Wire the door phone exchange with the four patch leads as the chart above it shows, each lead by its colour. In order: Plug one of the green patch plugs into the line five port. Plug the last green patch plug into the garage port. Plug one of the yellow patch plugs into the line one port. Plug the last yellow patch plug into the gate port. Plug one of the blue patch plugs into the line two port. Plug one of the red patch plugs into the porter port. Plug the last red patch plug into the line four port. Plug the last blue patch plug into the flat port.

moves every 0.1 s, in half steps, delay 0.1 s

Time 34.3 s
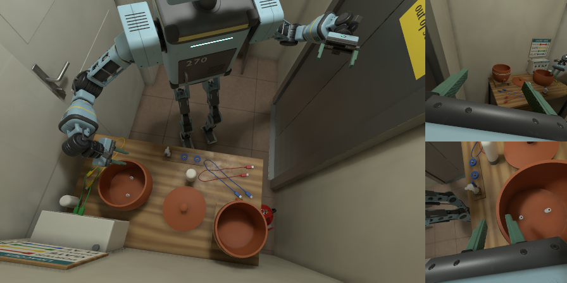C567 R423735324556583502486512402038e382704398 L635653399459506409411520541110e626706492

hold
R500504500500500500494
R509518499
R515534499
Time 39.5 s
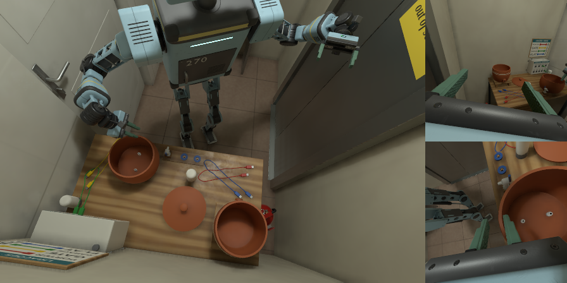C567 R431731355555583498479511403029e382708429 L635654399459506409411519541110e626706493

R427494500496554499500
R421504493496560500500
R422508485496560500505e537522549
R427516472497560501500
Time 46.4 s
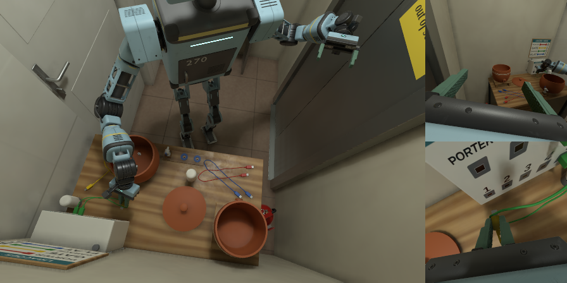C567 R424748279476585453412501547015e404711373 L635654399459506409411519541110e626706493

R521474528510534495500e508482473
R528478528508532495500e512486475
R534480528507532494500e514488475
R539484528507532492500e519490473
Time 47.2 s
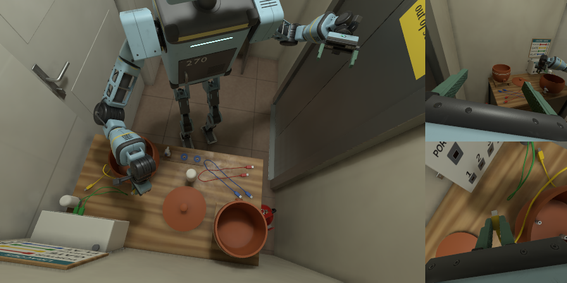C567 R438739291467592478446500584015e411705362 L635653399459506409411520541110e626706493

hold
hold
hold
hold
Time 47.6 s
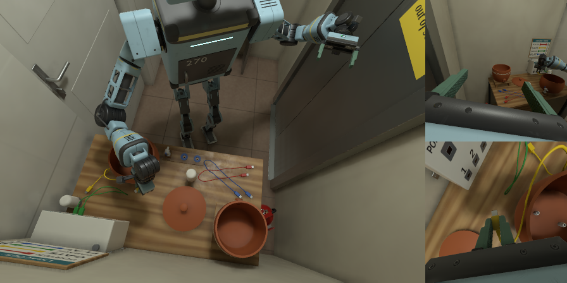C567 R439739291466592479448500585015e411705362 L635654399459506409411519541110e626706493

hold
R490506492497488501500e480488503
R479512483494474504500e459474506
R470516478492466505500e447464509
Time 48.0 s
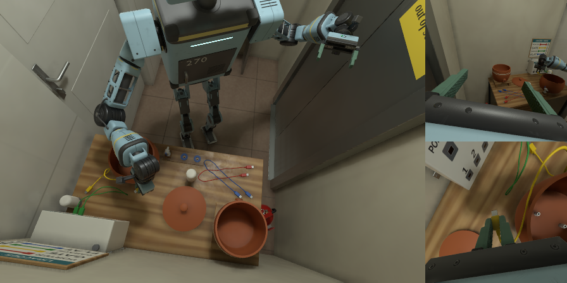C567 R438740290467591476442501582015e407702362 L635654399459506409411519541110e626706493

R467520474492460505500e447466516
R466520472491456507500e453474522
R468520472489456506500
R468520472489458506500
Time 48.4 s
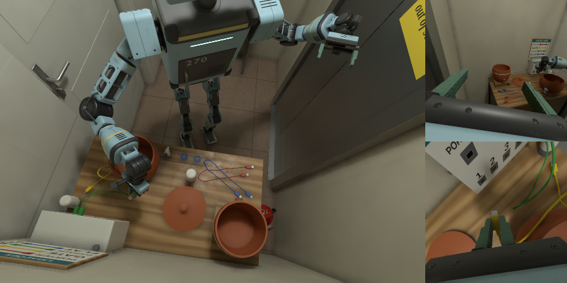C567 R430744284472587461420502560015e397696366 L635653399459506409411520541110e626706493

R469520475491458507500
R473518475489460506500
R478520474490464505500
R477528470492472503500
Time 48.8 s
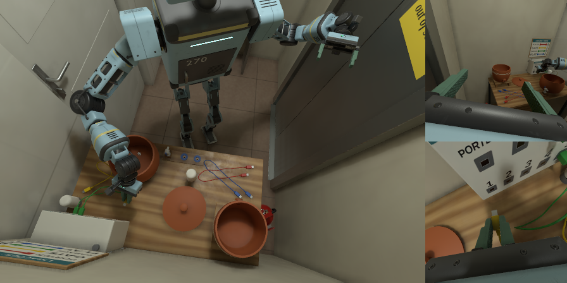C567 R424748278482583447406501533015e390693371 L635654399459506409411520541110e626706493

R475532465495478502500
R481534467496482500500
R486528471496486500500
R493516484497492501500
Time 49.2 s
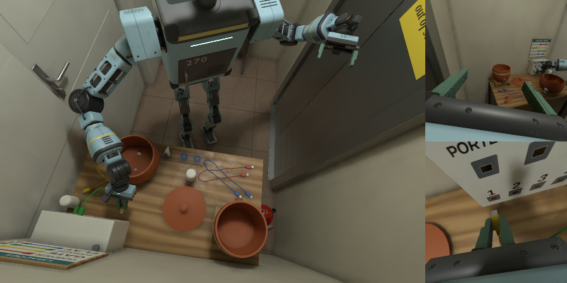C567 R419756270491580441401500516015e392695370 L635654399459506409411519541110e626706493

hold
hold
hold
hold
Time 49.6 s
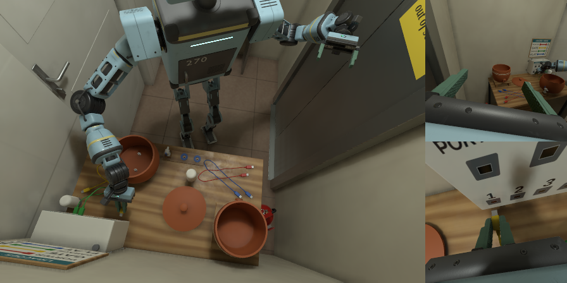C567 R419756270491580441401500515015e392695370 L635653399459506409411520541110e626706493

hold
hold
hold
hold
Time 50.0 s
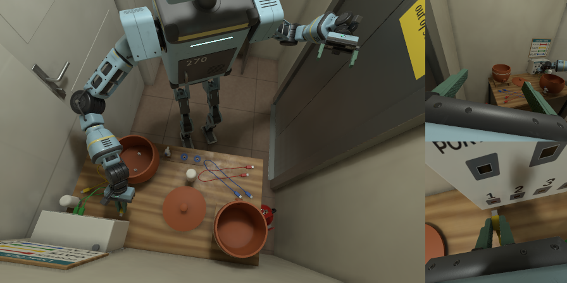C567 R419756270491580441401500515015e392695370 L635654399459506409411520541110e626706493

hold
R495498485
R491496473
R494496476
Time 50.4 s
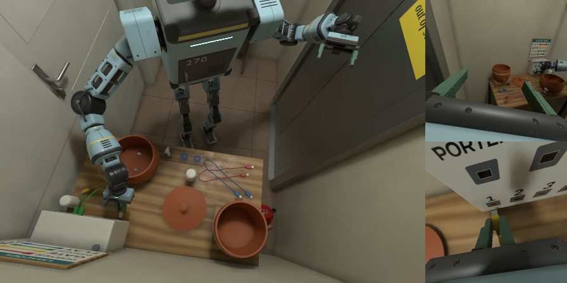C567 R418756267491580441401500515015e394695369 L635653399459506409411520541110e626706493

R498498484
R498500489
R497500486
hold
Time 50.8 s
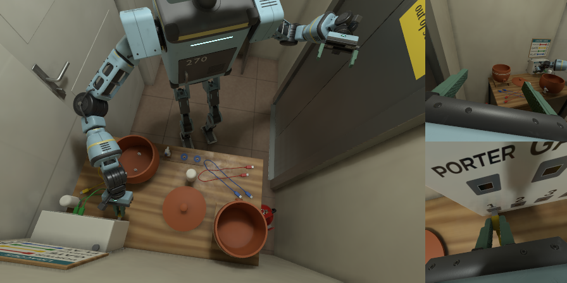C567 R418756266491581442401500515015e395695367 L635653400459506409411520541110e626706493

hold
R498500495
R499500502
R499496502
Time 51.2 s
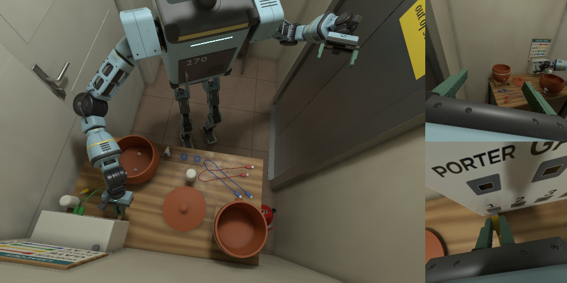C567 R418756266491580441401500515015e394695368 L635653399459506409411520541110e626706493

R499494502
R499496497
R498500493
R499500491
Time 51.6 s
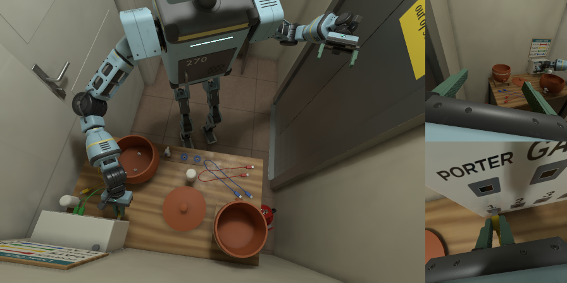C567 R417755265491580441401500515015e394695368 L635653399459506409411520541110e626706493

R499500491
R499500491
hold
hold
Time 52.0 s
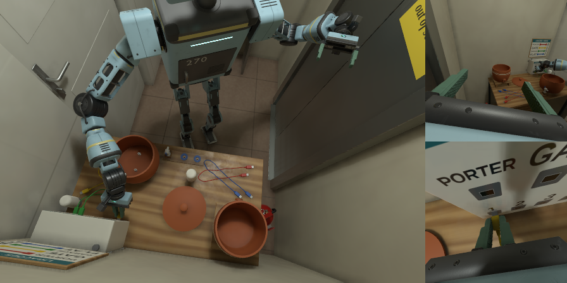C567 R417755264491580441401500515015e395695367 L635654399459506409411520541110e626706493

hold
R497500490
R498500482
R497500475
R495500468
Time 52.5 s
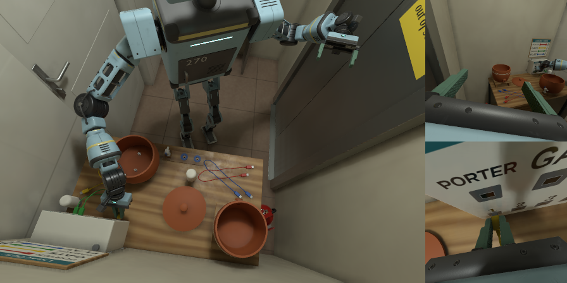C567 R417755263491581442401500515015e397695366 L635653400459506409411520541110e626706493

R494500466
R494500466
R494500476
R497500490
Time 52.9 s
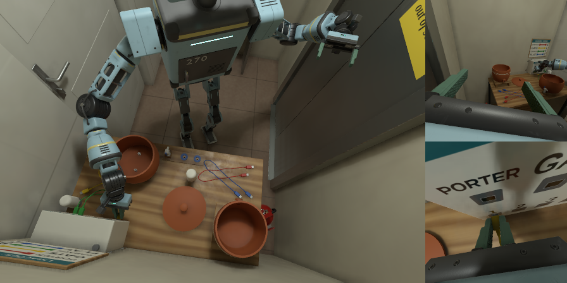C567 R417755263491582443401499515015e398695365 L635653400459506409411520541110e626706493

R500500500
R501498503
hold
hold
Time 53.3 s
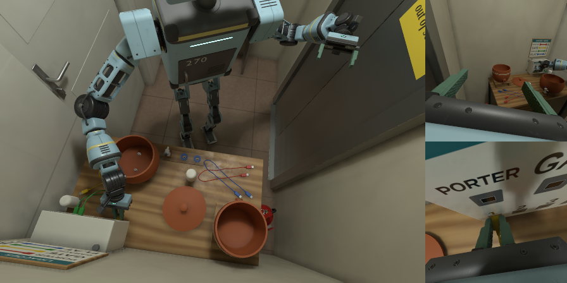C567 R417755262491580441401500515015e396695366 L635653399459506409411520541110e626706493

hold
R501498503
hold
R502498501
R501500498
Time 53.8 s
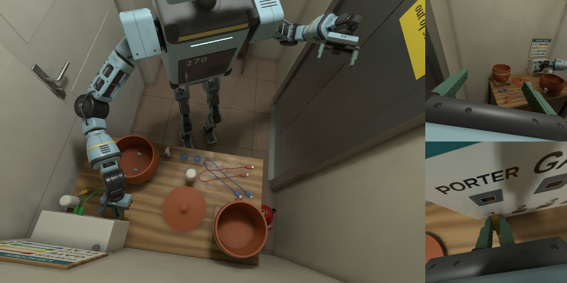C567 R417755262491580441401500515015e396695366 L635653399459506409411520541110e626706493

R500500496500500500511
hold
hold
hold
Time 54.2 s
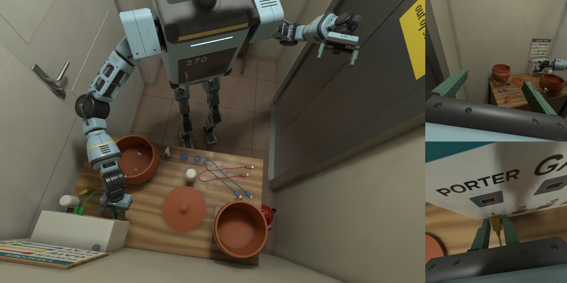C567 R417755262491580441401500515026e397696366 L635654399459506409411519541110e626706493

R501486509
R501462524
R489450545500508500500
R467456569500522500500
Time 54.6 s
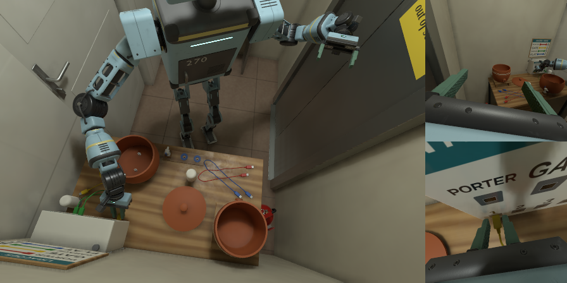C567 R416748267489580441401500517026e391692369 L635654399459506409411519541110e626706493

R449466581500534500500
R441476586501540498500e443442542
R429486582503544499508
R415496570502548501500
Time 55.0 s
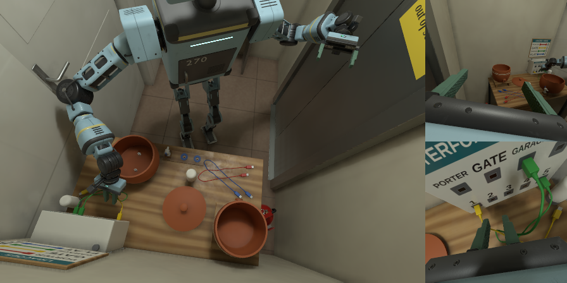C567 R406743283476580445408500540026e379680378 L635654399459506409411519541110e626706493

R405508551502548501500
R398522531502546501500
R398534520500544500500
R407542518500542500500
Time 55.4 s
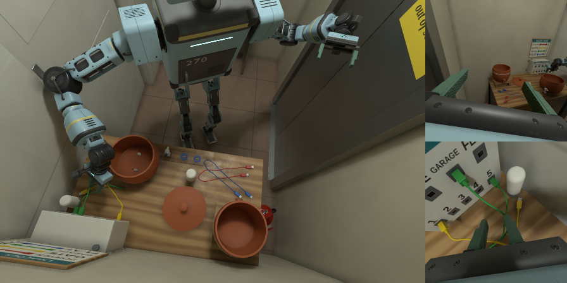C567 R382746293457580458431500572034e375676382 L635654399459506409411519541110e626706493

R428544519500536500500
R454542519500526500500
R475530514502516501500
R491514507
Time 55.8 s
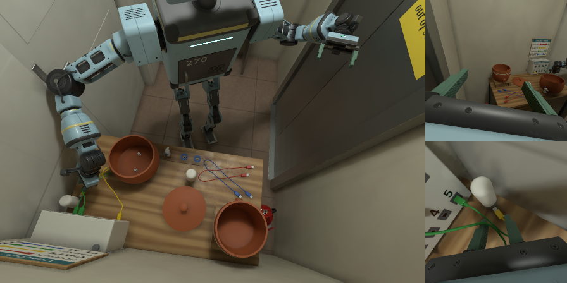C567 R371754297449580468447500585034e377681382 L635654399459506409411519541110e626706493

hold
hold
hold
R513480510500500500494
R524460516500498500500
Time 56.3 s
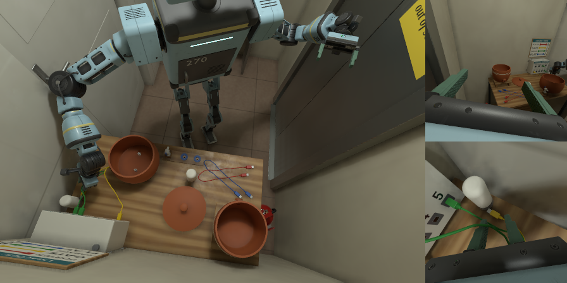C567 R372754298449580469448500585028e376679382 L635654399459506409411519541110e626706493

R516460515500486500500
R501472513500474500500
R490484509500466500500
R481494505500460500500
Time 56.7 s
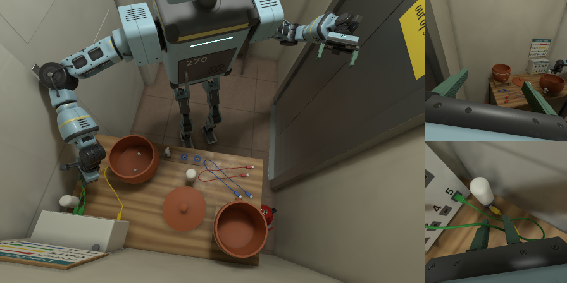C567 R373747301454580460434500575028e372666385 L635653399459506409411520541110e626706493

R478500502501456498500
R477502499501454498500
R476504495498456499500
R479508492496456499500
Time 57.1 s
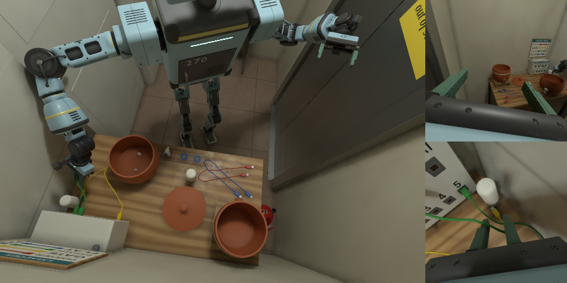C567 R368747300468580449415500552028e371653386 L635654399459506409411519541110e626706493

R483510489498458499500
R483510489497462501500
R487508490497470501500
R491506495498478499500
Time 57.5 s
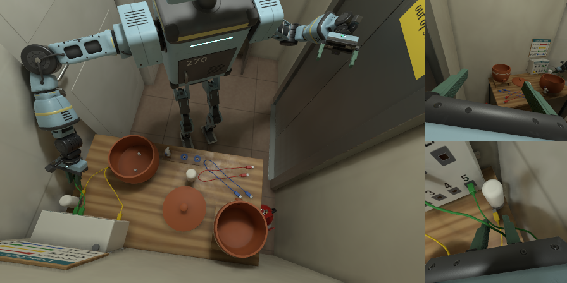C567 R364749298485579440403500525028e371652386 L635654399459506409411519541110e626706493

R495504496
hold
R500500500500500500500
hold
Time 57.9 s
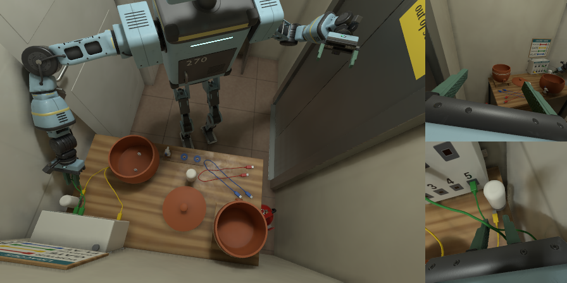C567 R363750298489579439402500517028e371652386 L635654399459506409411519541110e626706493

hold
R500500500500500500472
hold
hold
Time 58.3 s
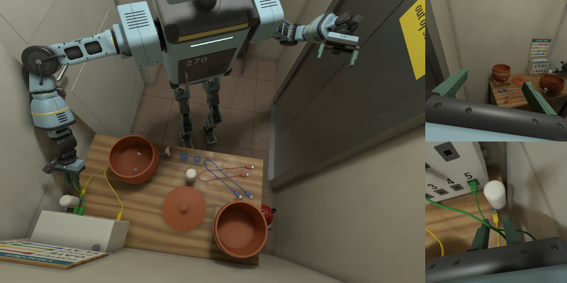C567 R363750298489579439402500517012e371652386 L635654399459506409411519541110e626706493

hold
hold
R514500501504500500500
R538500506513498499500
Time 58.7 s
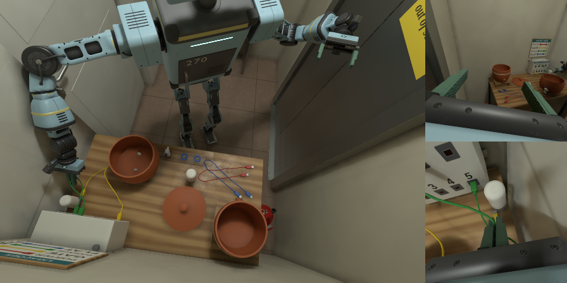C567 R364750298490579440402500517002e371652385 L635653399459506409411520541110e626706493

R561500509519498496500
R579498507523498496500
R583500502525496497500
R579504496525496497500
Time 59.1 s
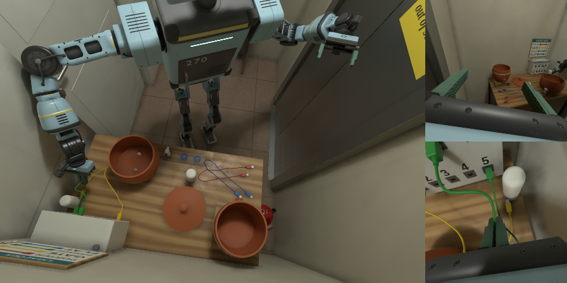C567 R380750299492588454401499516002e372655384 L635654399459506409411519541110e626706493

R570508486523498496500
R561510476521500495500
R558514471520500497500
R558516467520498499500
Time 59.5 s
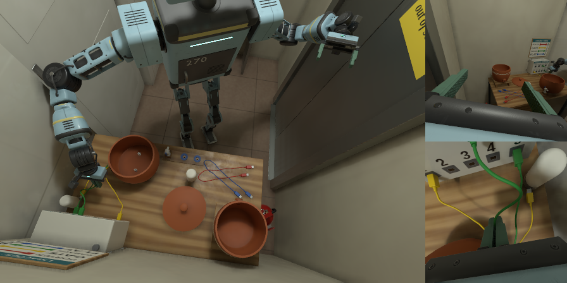C567 R396753294496596471401500515002e376682384 L635653399459506409411520541110e626706493

R550514470516500498500
R539510477513500499526
R525506486
R510502495502500501500
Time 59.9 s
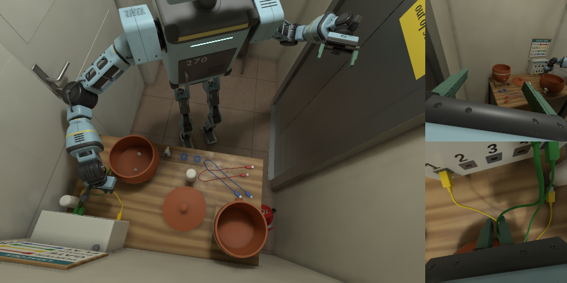C567 R404755290497598479401500514027e386692375 L635654399459506409411519541110e626706493

R500500500
hold
R500488500
R500466500
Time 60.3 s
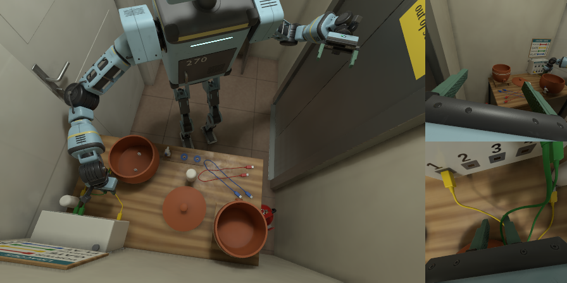C567 R404753290497598479401500515028e386691375 L635654399459506409411519541110e626706493

R500454500
R498458499
R500474500
R500490500
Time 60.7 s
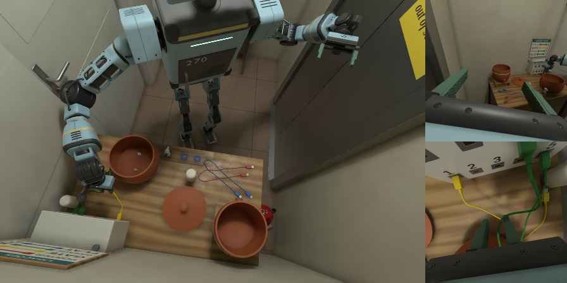C567 R404745290497598479401500515028e384688375 L635653399459506409411520541110e626706493

hold
hold
R498482506507500498500
R498464512511500498500
R496454516513500499500
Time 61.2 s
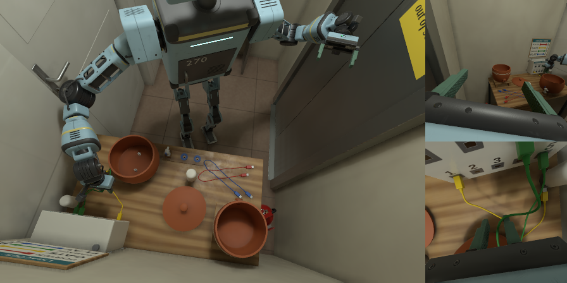C567 R403743291498598482401500515028e384686374 L635654399459506409411519541110e626706493

R497454518516500498500
R499460514513500499500
R498472510509500499500
R498486506
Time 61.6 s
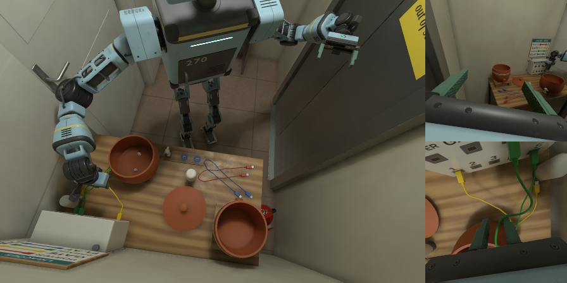C567 R403733294499600492401500515028e383683373 L635654399459506409411520541110e626706493

hold
hold
hold
R500492522504500500540
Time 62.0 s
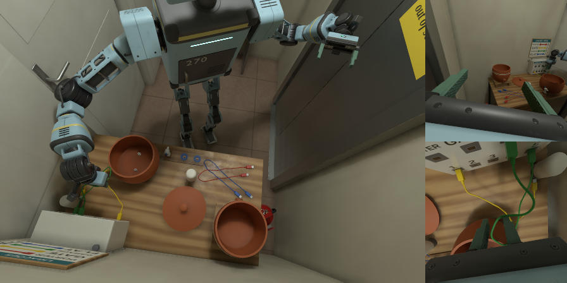C567 R403732295499600493401500515028e383683373 L635654399459506409411519541110e626706493

R498484544509500499540
R497484546510498497540
R498488538510500497531
R498494521
